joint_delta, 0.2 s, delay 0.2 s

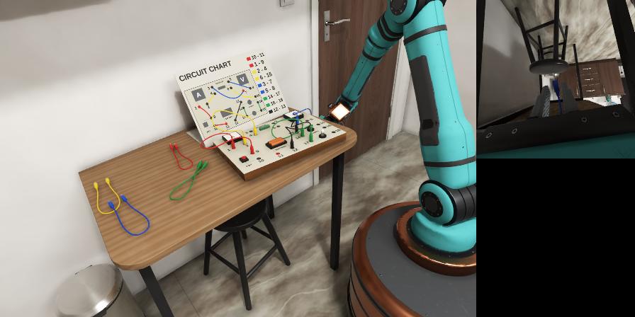R joints -3 22 126 59 71 -155, 592 213 614, -29 80 -53, -91 -40 -10, 23. Base. Camera -513 671 1298, 85 -8 -52, -18 -97 -15

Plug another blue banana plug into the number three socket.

R487499507512492498500 B500500500
